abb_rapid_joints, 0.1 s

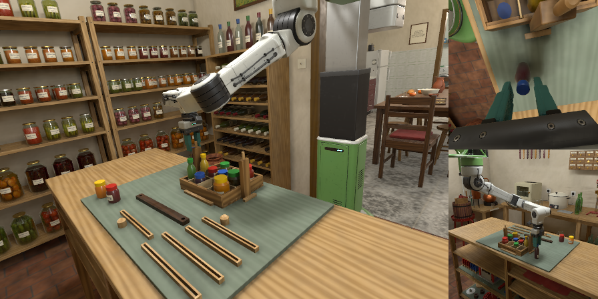R joints 8 63 95 96 -63 -88 -16, 527 -391 126, 0 0 -100, 100 -1 0, 37. Torso joints 607. Base. Camera 1138 503 430, -63 -72 -29, -73 68 -9
MoveAbsJ [8.5,63.0,95.1,96.4,-62.6,-88.5,-16.0], vmax, fine, tool0;
g_MoveTo 37.0;
Set_torso [607.2];
Set_base [0.0,0.0,0.0];

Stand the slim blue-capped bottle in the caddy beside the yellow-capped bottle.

MoveAbsJ [8.4,62.8,95.1,96.3,-62.4,-88.3,-16.0], vmax, fine, tool0;
Set_base [0.1,0.1,0.0];
